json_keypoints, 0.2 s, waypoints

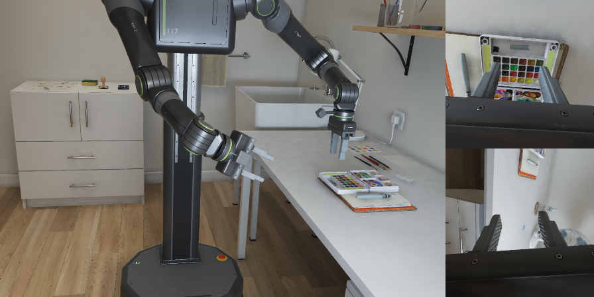R 534 150 188, -20 87 -46, -19 43 88, 51. L 267 498 132, 0 0 -100, -100 -2 0, 52. Camera 1510 -163 562, -93 19 -31, 19 98 5
{"right": {"points": [558.1, 46.5, 243.0, 541.0, 135.4, 156.6, 527.5, 165.4, 219.0]}, "left": {"points": [266.8, 497.5, 252.3, 230.4, 497.0, 132.4, 302.8, 498.3, 132.3]}}

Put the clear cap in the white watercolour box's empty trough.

{"done": true}
